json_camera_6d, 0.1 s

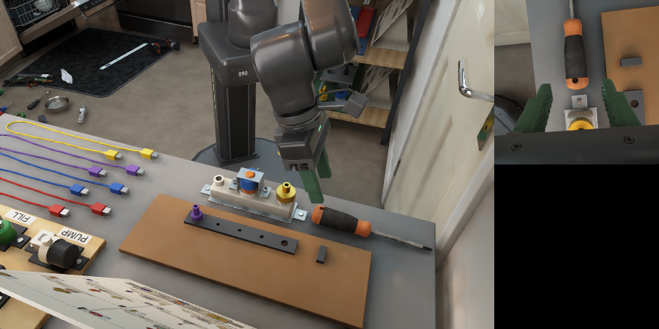R 121 31 609, 34 78 53, -36 63 -69, 52. Camera 527, 0 -74 -67
{"arm": {"position": [0.121, 0.031, 0.609], "rotation": [0.871, -0.045, -0.489, -0.356, 0.628, -0.692], "gripper": 0.052}}

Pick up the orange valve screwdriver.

{"arm": {"position": [0.144, 0.048, 0.613], "rotation": [0.847, -0.095, -0.523, -0.355, 0.630, -0.691], "gripper": 0.052}}
